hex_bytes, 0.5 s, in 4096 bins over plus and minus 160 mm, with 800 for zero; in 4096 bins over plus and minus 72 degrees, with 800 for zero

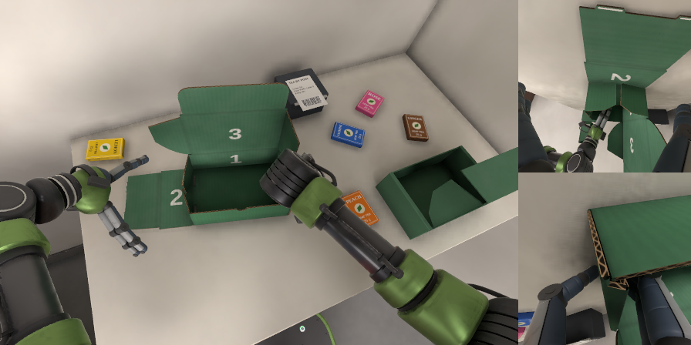R 96 613 294, -21 91 36, -97 -17 -15, 3, tips 0 -14 142, 12 5 143, -12 6 145. L -203 568 222, 66 74 9, -13 0 99, 126, tips 0 103 127, 12 -103 128, -12 -102 129. Base. Camera 636, 6 88 47, 100 -6 0

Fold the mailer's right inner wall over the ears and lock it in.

6FF5037EE7DA81779EFFF8008008008008008008008008005887A894D7C38097B5000800800800800800800800800800800800800
